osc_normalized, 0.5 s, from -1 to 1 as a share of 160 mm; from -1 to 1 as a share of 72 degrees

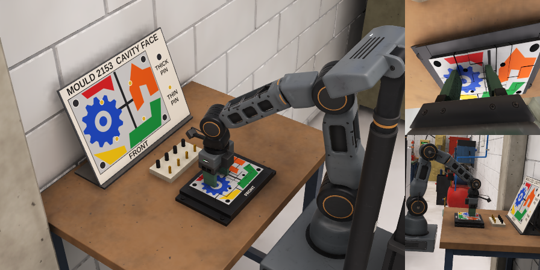R 393 88 50, 1 0 -100, 1 -100 0, 49. Base. Camera -335 1098 1165, 48 -63 -62, -80 -60 -2

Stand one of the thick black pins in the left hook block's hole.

[0.119, 0.024, 0.061, 0.000, 0.000, 0.000, 0.47, 0.000, 0.000, 0.000]
